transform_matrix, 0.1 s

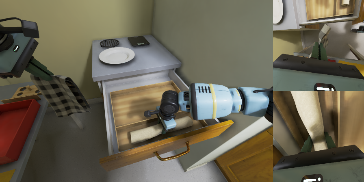R 466 -132 790, 0 0 -100, 96 28 0, 41. L 467 279 1127, 34 -13 -93, -94 1 -34, 4. Base. Head 0 45. Camera 186 0 1336, 71 0 -70, 0 -100 0
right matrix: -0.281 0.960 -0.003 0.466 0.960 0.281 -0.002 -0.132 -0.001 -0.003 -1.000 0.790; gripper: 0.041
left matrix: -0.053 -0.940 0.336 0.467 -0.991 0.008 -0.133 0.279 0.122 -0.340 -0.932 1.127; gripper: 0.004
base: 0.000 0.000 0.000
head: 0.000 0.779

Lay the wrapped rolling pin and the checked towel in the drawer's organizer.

right matrix: -0.280 0.960 -0.002 0.465 0.960 0.280 -0.001 -0.132 0.000 -0.002 -1.000 0.790; gripper: 0.062
left matrix: -0.054 -0.940 0.335 0.466 -0.991 0.010 -0.133 0.279 0.122 -0.340 -0.933 1.127; gripper: 0.000
